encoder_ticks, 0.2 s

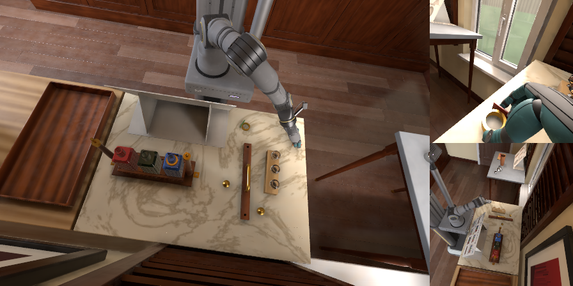R joints -19 59 44 118 34 -45 -10, 299 421 14, -11 49 -87, 97 22 0, 24, tips 13 13 105, 13 63 105, 5 36 62. Torso joints 574. Base. Camera 705 44 802, -39 2 -92, -13 99 8
1830,2720,2546,3386,2434,1533,1932,24,13,13,105,13,63,105,5,36,62,574,0,0,2048

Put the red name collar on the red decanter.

1838,2700,2560,3395,2456,1539,1918,8,13,29,102,14,48,102,6,36,60,573,0,0,2048
